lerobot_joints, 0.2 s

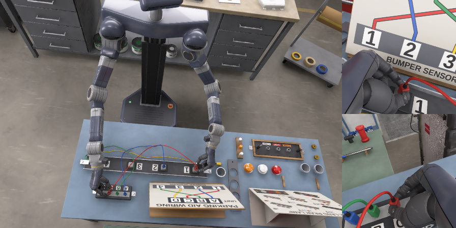R joints 14 56 -38 34 42 -27 48, 788 -157 54, 39 63 -67, 85 -53 0, 1, tips 17 36 124, 17 59 125, 7 45 63, -10 43 56, -22 41 51. L joints 62 40 -62 76 52 -42 40, 629 304 53, 38 -63 -68, -84 -54 2, 1, tips 17 -35 124, 17 -58 125, 7 -44 63, -10 -43 56, -22 -41 52. Torso joints 556. Base. Camera 974 30 1348, -45 8 -89, -5 99 11
{"right_j1.pos": 13.8, "right_j2.pos": 55.5, "right_j3.pos": -37.6, "right_j4.pos": 34.3, "right_j5.pos": 41.8, "right_j6.pos": -27.3, "right_j7.pos": 47.7, "right_grip.pos": 1, "right_thumb_x.pos": 16.8, "right_thumb_y.pos": 36.0, "right_thumb_z.pos": 124.1, "right_index_x.pos": 16.8, "right_index_y.pos": 59.2, "right_index_z.pos": 125.5, "right_middle_x.pos": 6.6, "right_middle_y.pos": 44.9, "right_middle_z.pos": 63.2, "right_ring_x.pos": -9.9, "right_ring_y.pos": 43.3, "right_ring_z.pos": 55.9, "right_little_x.pos": -21.8, "right_little_y.pos": 41.4, "right_little_z.pos": 51.2, "left_j1.pos": 61.6, "left_j2.pos": 39.5, "left_j3.pos": -62.2, "left_j4.pos": 75.7, "left_j5.pos": 52.5, "left_j6.pos": -41.5, "left_j7.pos": 40.1, "left_grip.pos": 1, "left_thumb_x.pos": 17.4, "left_thumb_y.pos": -34.9, "left_thumb_z.pos": 123.8, "left_index_x.pos": 16.6, "left_index_y.pos": -58.2, "left_index_z.pos": 125.4, "left_middle_x.pos": 6.8, "left_middle_y.pos": -44.5, "left_middle_z.pos": 63.2, "left_ring_x.pos": -10.1, "left_ring_y.pos": -42.8, "left_ring_z.pos": 56.3, "left_little_x.pos": -22.1, "left_little_y.pos": -41.3, "left_little_z.pos": 51.6, "t1.pos": 556.2, "forward.pos": 0.0, "left.pos": 0.0, "turn_left.pos": 0.0}

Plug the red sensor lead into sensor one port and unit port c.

{"right_j1.pos": 13.2, "right_j2.pos": 55.6, "right_j3.pos": -37.6, "right_j4.pos": 32.7, "right_j5.pos": 42.4, "right_j6.pos": -27.1, "right_j7.pos": 47.0, "right_grip.pos": 0, "right_thumb_x.pos": 18.7, "right_thumb_y.pos": 67.2, "right_thumb_z.pos": 109.3, "right_index_x.pos": 21.6, "right_index_y.pos": 28.5, "right_index_z.pos": 109.6, "right_middle_x.pos": 6.5, "right_middle_y.pos": 44.9, "right_middle_z.pos": 62.7, "right_ring_x.pos": -9.9, "right_ring_y.pos": 43.5, "right_ring_z.pos": 55.6, "right_little_x.pos": -21.5, "right_little_y.pos": 41.4, "right_little_z.pos": 51.2, "left_j1.pos": 61.0, "left_j2.pos": 39.3, "left_j3.pos": -62.5, "left_j4.pos": 74.7, "left_j5.pos": 52.2, "left_j6.pos": -41.5, "left_j7.pos": 40.1, "left_grip.pos": 0, "left_thumb_x.pos": 18.6, "left_thumb_y.pos": -63.6, "left_thumb_z.pos": 111.0, "left_index_x.pos": 21.9, "left_index_y.pos": -27.1, "left_index_z.pos": 109.3, "left_middle_x.pos": 6.8, "left_middle_y.pos": -44.5, "left_middle_z.pos": 63.1, "left_ring_x.pos": -10.2, "left_ring_y.pos": -43.0, "left_ring_z.pos": 56.1, "left_little_x.pos": -21.7, "left_little_y.pos": -41.3, "left_little_z.pos": 51.8, "t1.pos": 555.1, "forward.pos": 0.0, "left.pos": 0.0, "turn_left.pos": 0.0}
